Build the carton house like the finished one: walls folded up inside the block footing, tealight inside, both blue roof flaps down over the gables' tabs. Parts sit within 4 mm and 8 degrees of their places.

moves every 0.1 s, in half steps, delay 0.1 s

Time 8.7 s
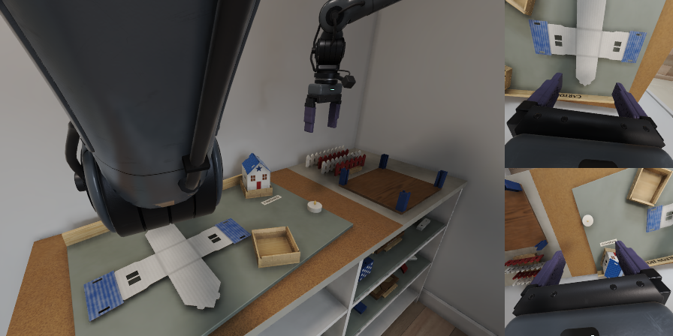C524 R552549425500600500416500445094e613452394 L441566375500600500417500445094e479525294

hold
L498498502500500502500
L491494508506502507500
L481486518514502516500
L474476530521506524500
L475460546531510530500
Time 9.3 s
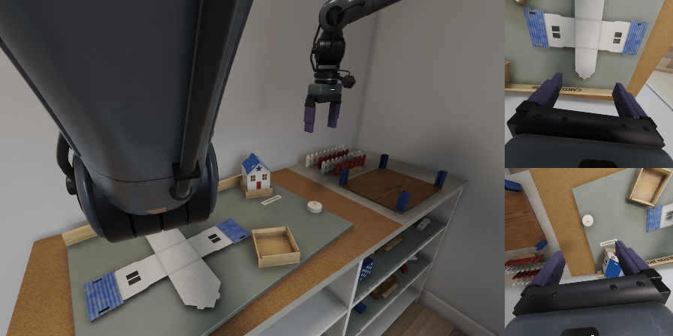C524 R552549425500600500416500445094e613452395 L438564377492599507416497446094e479526293

L486444558540514534500
L496432566547520537500e470512464
L507424570549526537500e449502462
L524424566547534531500e436494460
L542440554541540522500e426482461
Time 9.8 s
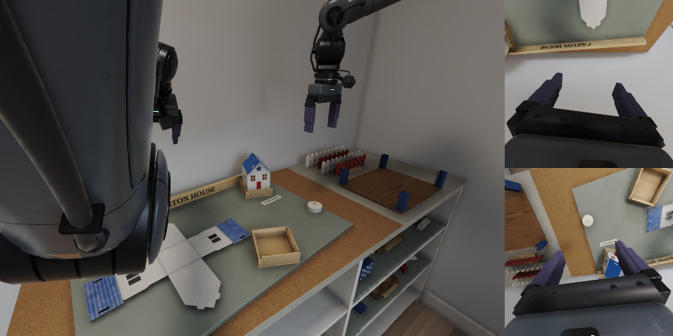C524 R552549425500600500416500445094e613452395 L437546394466581548410487459094e471528284

L553468530531542510500e416470459
L563504497518544498500e415460455
L567540461501546487500e418456452
L563568423483542479500e422452451
L550584389470532474500e430450451
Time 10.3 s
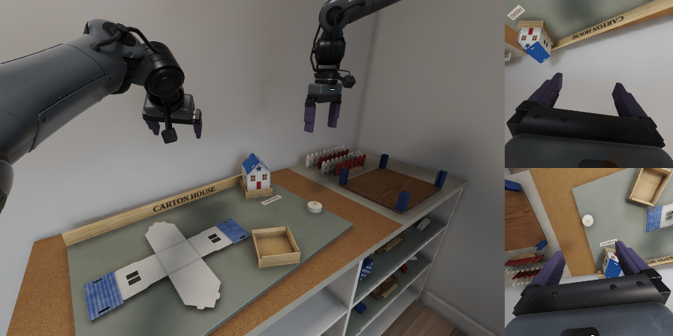C524 R553549425500600500416500445094e613452395 L453546394490570571401491495094e449520273

L532588364459522472500e439450452
L518582353453514471500e450454456
L506568354452506476500e459458462
L498550367455500481500e469464468
L494534393464498485500e477472476
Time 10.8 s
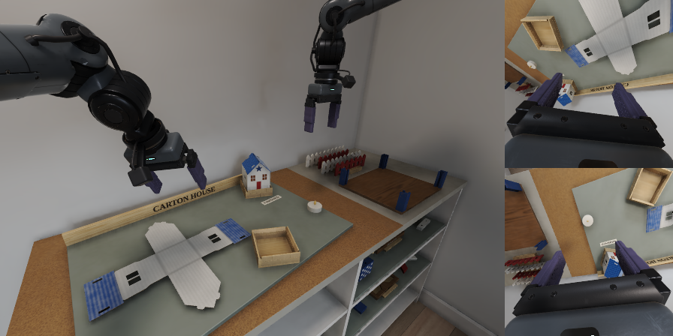C524 R552549425500600500416500445094e613452395 L460567358518590539402516508094e434508259

L493520428475498489500e485480485
L496510462485498495500
L497502488
hold
L498500500
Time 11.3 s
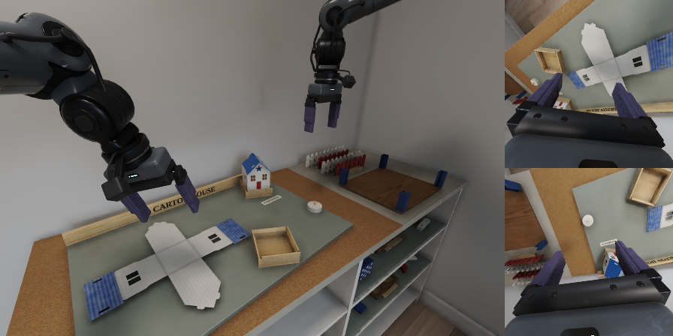C524 R553549425500600500416500445094e613452395 L460571344524594525403524504094e431503255

hold
R500510500500490500460 L500506502498496500500
R502536498500466500460 L503522505492488502500e502496520
R503564495500442500460 L506540509485478505500e504492538
R503586495500420500500 L507556513479470509500e510492555
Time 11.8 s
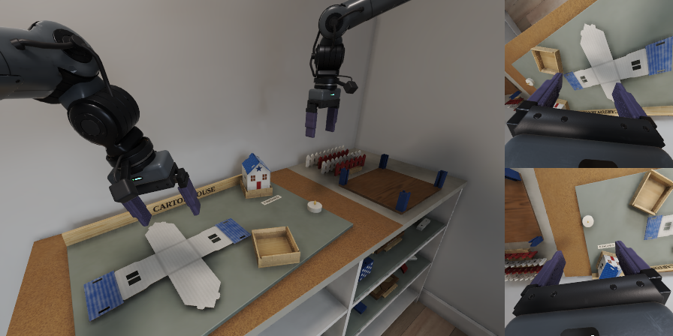C524 R553555425500600500427500431094e613453395 L460574345521595522403523497094e431503257

R503600497500408500500 L507566515478464511500e516494566
R502604498500408500460e474554502 L505572513478460511500e527504568
R501604496500408502460e477564499 L504574511478460513500e538518563
R503606495500410502500e477568497 L504574507481462514500
R503602497502414502500e476566493 L503568505484464512500
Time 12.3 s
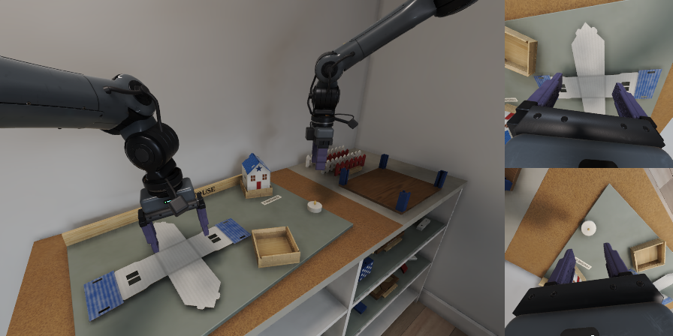C524 R553582424500600499504499400052e605466395 L461593348506600507409508459094e437504274

R500596498502420500500e471562488 L500558502490468508500
R500582500500432500500e471560488 L500546502495476505500
R500560498500450500500e483546487 L502534502498484502500
R500536500500468502500e490528492 L502522502500490500500
Re499510496
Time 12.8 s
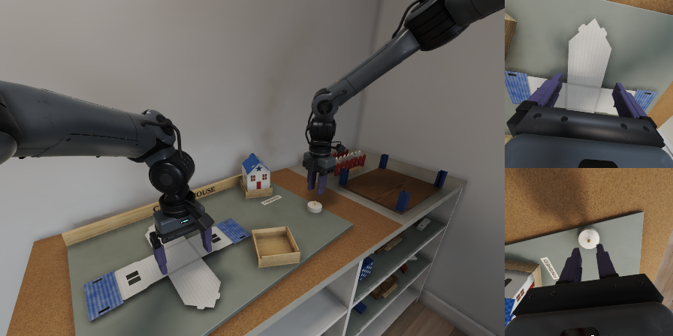C524 R554604423500600500561500421030e598482392 L462606349500600500421500439094e446510283

R500502500502496500500 L498502500500498500500
hold
R498500500
hold
R500500500
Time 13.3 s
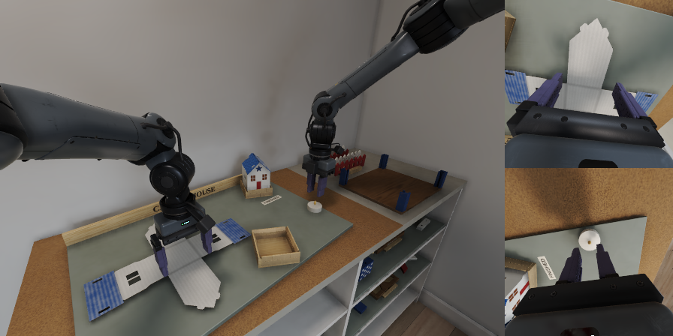C524 R554605423500600500564500423030e598484392 L462607349500600500422500437094e447510283

hold
hold
R505514503 L504520501
R509528504 L508538500
R511532502498500500500 L510542498
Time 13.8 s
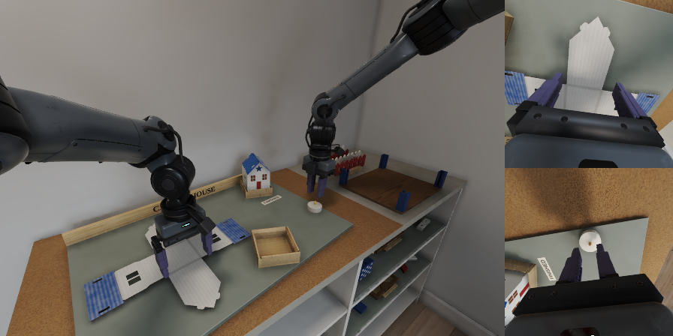C524 R554607424500600500564500423030e597485392 L462610349500600500422500437094e448511283

R507528503 L506534501
R502524502 L502528502
R500524500 L502526500
R500522500 L500524500
R500520500 L500522500
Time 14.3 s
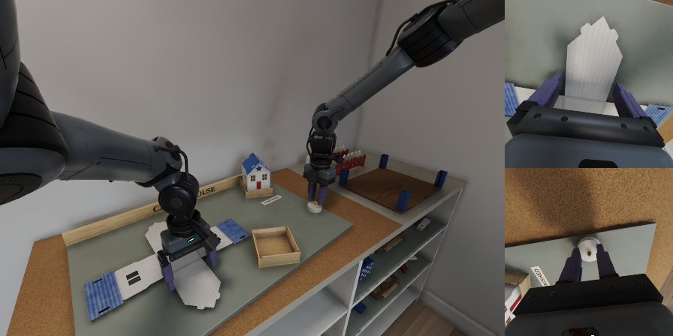C524 R555615424500600499564500423030e595491389 L463618349500600500422500437094e452514285

R500512500 L500514500
hold
hold
hold
R500500500500500500478 L500500500500500502492
hold
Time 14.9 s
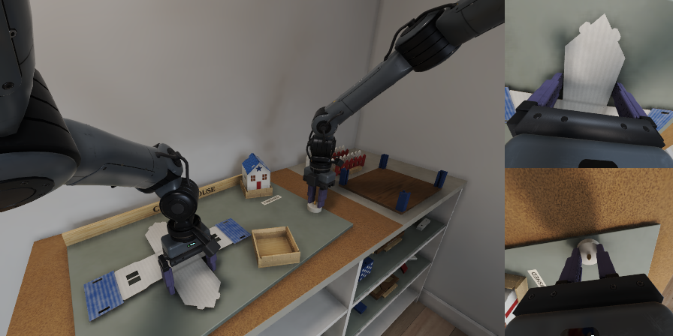C524 R555617424500600500564500423030e593493388 L463621349500600500422500438094e453515285

hold
hold
hold
L500500500500500500497
hold
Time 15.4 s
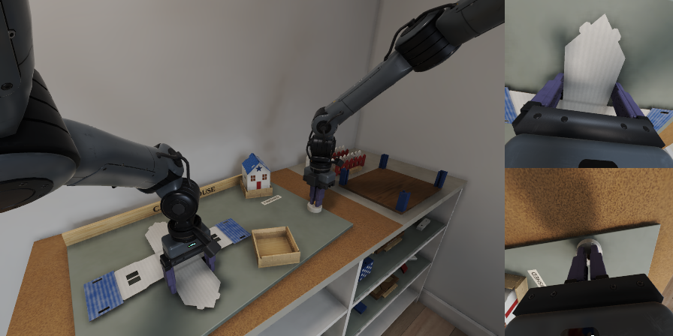C524 R555617424500600500564500423008e593493388 L463621349499600500422500438087e453515285

L500500500500500500496
L500500500500500500508
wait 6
R500470502 L500474500
R500440500 L500446500500500498500
R497414503 L499430504
R495408495500496500500e534430523 L506432501500502500500
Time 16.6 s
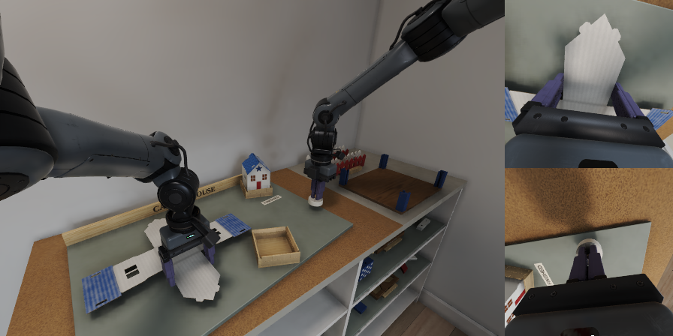C524 R555608424500600500564500423008e597488391 L463613349500600500422500437087e451514284

R486430483500482500500 L539454502500510500500e491486504
R473462467500466500500 L574478503500520500500
R467486458500460498500 L597496502500526500500
R464496457498458498500e483500497 L601502505500528500500
R465500458498456500500e485504497 L603504505498528500500
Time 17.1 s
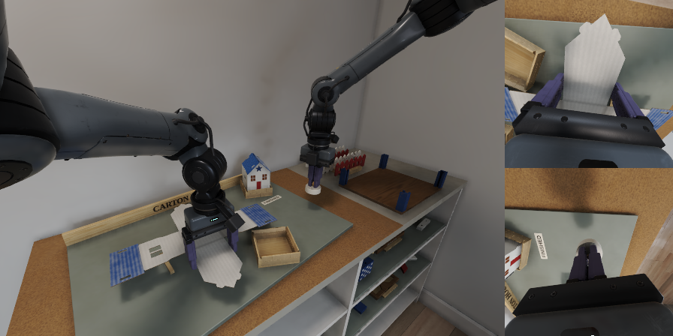C524 R549595417500600500581500441008e600475394 L480605350500600501413500451087e450512285

R465502458500456500500e479502498 L605504504498528498500
R463500459500458500500e471498498 L605504504500530498500
R460500457500458500500e471496496 L601502505500530500500
R463498459500458500500e466492495 L593504507500526500500
R465500458500458500500e474502495 L580512503500522500500
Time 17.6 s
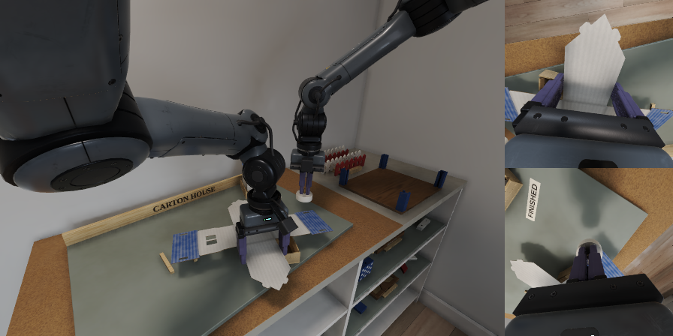C524 R539595405500600500598500479008e593475393 L508606352500600500403500476087e464515295

R465500458500458502500e485514495 L549526502502514500500
R467502460500462500500e486520493 L520538500
R473500471500472500500e487512495 L502534500
R482500481500480500500 L500524500
L500512502
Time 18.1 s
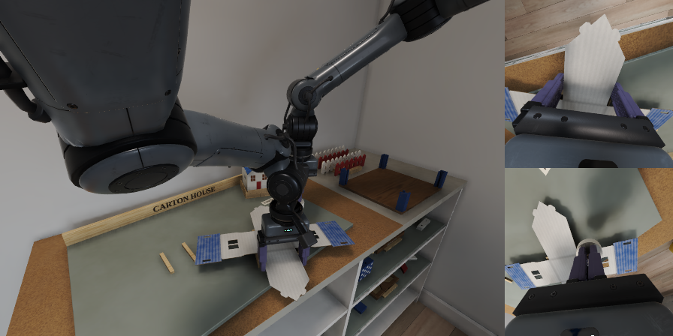C524 R531595396500600500599500512008e588478392 L517613352500600500401500484087e473518298

R498500498
hold
hold
L500500500500500500510
hold
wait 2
